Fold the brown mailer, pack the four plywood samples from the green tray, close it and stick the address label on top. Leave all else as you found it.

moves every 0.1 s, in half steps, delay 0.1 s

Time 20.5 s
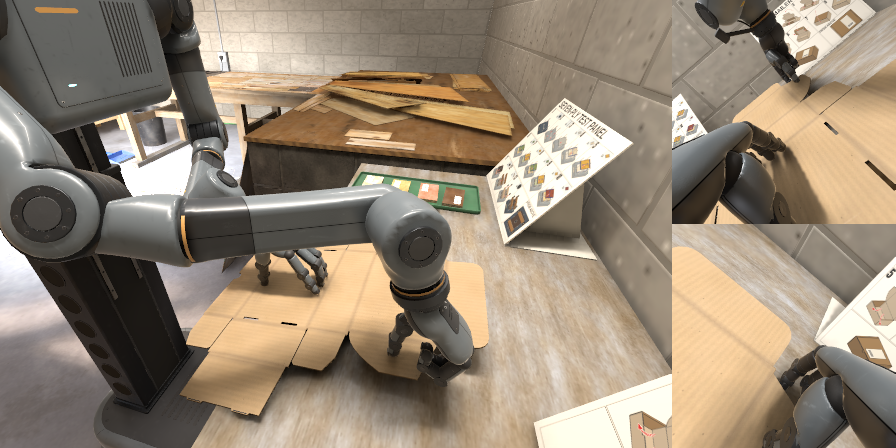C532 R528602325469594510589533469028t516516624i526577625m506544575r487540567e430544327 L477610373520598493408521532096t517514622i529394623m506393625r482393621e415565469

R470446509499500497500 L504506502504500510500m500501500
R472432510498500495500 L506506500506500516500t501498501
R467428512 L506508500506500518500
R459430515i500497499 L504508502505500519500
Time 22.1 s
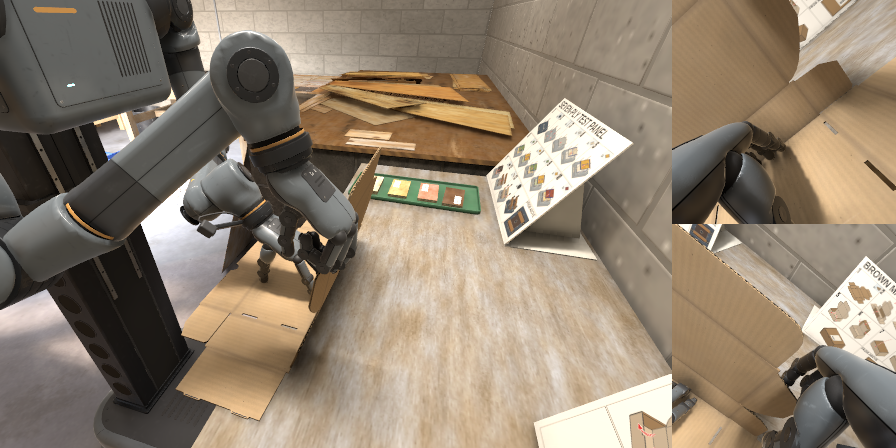C532 R494567336472596509590530468029t516515624i526577625m506544575r487540567e409556324 L478610372502600500406502533096t517512622i529394623m506392624r482393621e418566463

R568546476 Lt501497501m500503502
R551540482i500499500 L502496512
R525522491 L507470529e491500516
L518460551499504502500t499500500e488496534
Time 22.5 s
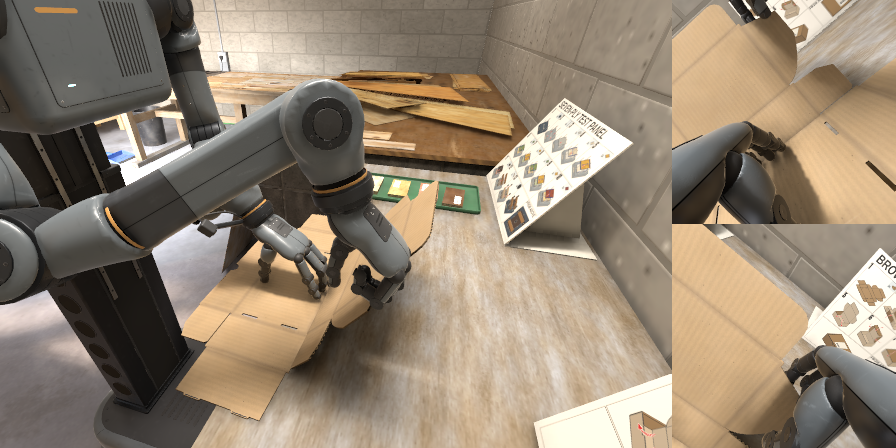C532 R507575331471595510590531469028t516515624i526576625m506544575r487540567e417553323 L478610372502600500406502533096t518511622i529394623m506393625r482393621e418566464

Ri500501500 L524474573498512499500t499503499m500498499e494488562
L527492587499518497500t499504499e500480584
L529498592499518497500e501472591
Ri500501500 L530500590499518497500m500499499
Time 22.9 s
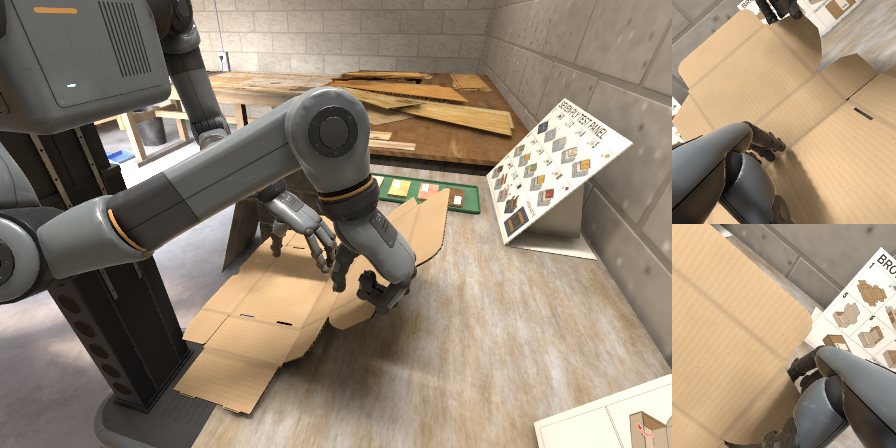C532 R509576331472595509590530469029t516515624i526577625m506544575r487540567e417553323 L483604388502600499409503541096t517511622i529394623m506394625r482393621e416563477

L529500588499518497500
L528500589499518497500
L528498589499520497500
L528498589497520497500
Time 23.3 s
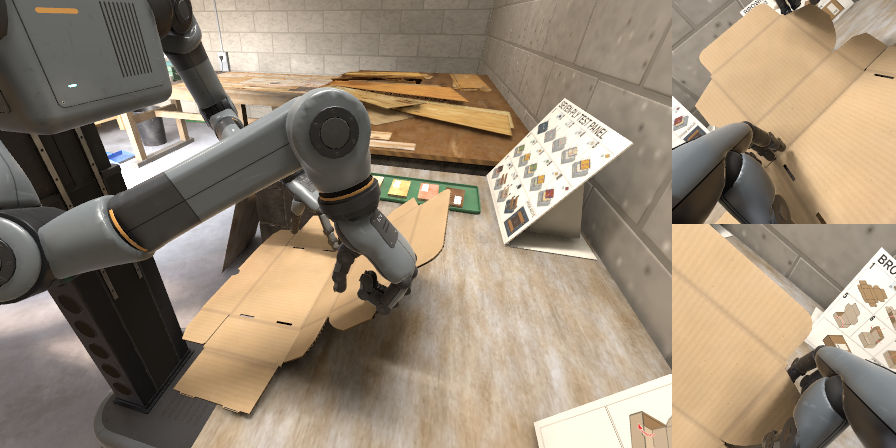C532 R509576331472595510590530469029t516515624i526577625m506544575r487540567e417553323 L490604408504600497415505553096t517513622i529394623m506393625r482393621e416554496

L529500588497518497500
L530500588499518497500e521420569
L530500590499518497500e527410565
L522512572499514497500
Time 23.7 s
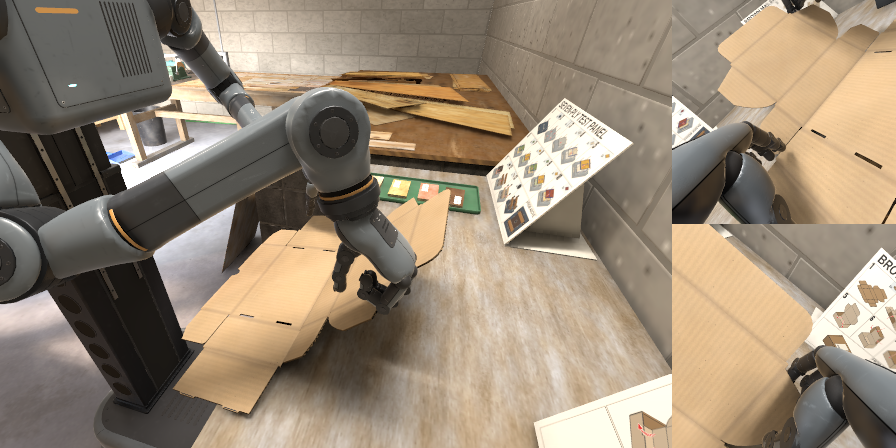C532 R509576331472595509590530469029t516515624i526578625m506544575r487540567e417553323 L496604427506600495424508565096t517513622i529394623m506393625r482393621e419538513

L510540534500504500500
L501548507500498500500
R501500498 L499526497
hold
